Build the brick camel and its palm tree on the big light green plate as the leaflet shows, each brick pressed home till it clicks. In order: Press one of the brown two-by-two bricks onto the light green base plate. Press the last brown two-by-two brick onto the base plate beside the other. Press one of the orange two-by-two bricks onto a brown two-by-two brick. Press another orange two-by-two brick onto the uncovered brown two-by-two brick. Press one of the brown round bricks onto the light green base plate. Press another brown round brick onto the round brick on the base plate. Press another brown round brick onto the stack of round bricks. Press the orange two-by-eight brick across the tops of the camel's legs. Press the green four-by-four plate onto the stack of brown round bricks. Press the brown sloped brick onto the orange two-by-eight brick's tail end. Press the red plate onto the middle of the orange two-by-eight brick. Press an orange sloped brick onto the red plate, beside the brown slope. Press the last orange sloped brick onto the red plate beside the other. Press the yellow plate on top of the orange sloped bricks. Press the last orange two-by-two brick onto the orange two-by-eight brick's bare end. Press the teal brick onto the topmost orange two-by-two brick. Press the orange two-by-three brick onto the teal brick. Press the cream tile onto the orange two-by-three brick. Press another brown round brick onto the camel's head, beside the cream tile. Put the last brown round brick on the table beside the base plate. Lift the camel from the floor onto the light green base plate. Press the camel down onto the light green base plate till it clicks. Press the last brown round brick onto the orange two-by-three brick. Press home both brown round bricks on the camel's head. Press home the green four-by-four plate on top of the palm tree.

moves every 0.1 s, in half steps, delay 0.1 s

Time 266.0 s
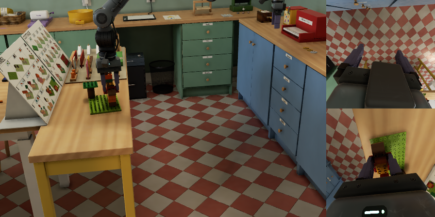C523 R440638618500600500402500479042e491514626 L656614785500600500486500401094e569567812

R501504499
R501504499
R500504500
R500504500
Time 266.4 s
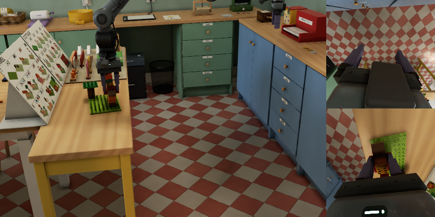C523 R440638617500600500402500479042e491514627 L656614785500600500486500401094e569567812

R500506500
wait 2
R501506501
R501508501
R501510501
hold
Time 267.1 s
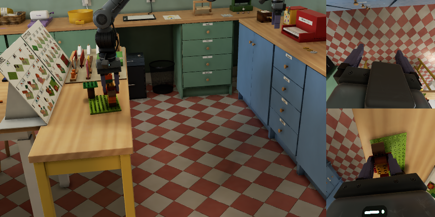C523 R440638617500600500402500479042e491515627 L656614785500600500486500401094e569567812

R500506500
R500502500
R500498500
R500494500
hold
